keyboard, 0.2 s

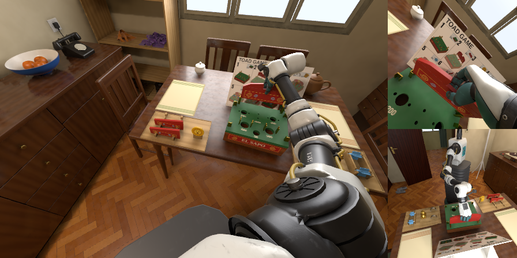R 385 476 663, 4 100 0, 17 -1 99, 7, tips 16 35 124, 21 58 126, 4 55 125, -12 53 121, -27 55 108. Base. Head -30 48. Camera 684, 1 77 64, 100 -1 0

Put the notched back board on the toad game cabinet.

> a1 f4 w1 x7
